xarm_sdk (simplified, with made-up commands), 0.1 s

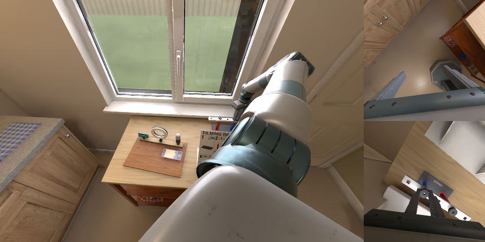R 223 -872 954, 0 0 -100, 49 87 0, 28. L 463 331 1058, 0 0 -100, 0 -100 0, 128. Base. Head -51 47. Camera 104 -64 1673, 43 -53 -73, -78 -63 0
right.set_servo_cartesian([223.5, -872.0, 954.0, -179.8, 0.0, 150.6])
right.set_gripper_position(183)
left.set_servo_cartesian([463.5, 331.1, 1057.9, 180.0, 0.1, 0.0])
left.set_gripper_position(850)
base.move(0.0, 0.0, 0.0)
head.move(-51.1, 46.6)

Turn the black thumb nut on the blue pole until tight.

right.set_servo_cartesian([223.3, -871.6, 953.6, -179.8, -0.1, 144.0])
right.set_gripper_position(0)
left.set_servo_cartesian([463.3, 331.1, 1058.0, 179.9, 0.1, 0.0])
base.move(0.0, -0.1, 0.0)
head.move(-51.0, 46.7)
